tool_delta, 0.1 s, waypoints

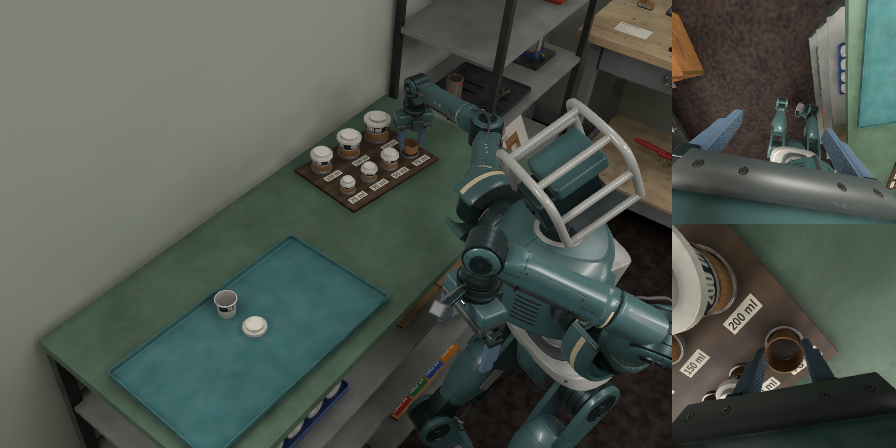R 261 1374 1873, 0 100 0, 97 0 23, 48. L 242 994 806, 0 100 0, -44 0 90, 110. Base. Camera 1422, 2 67 74, 100 -2 0

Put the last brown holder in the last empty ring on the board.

R500500506500500500499 L500500500 B500500500
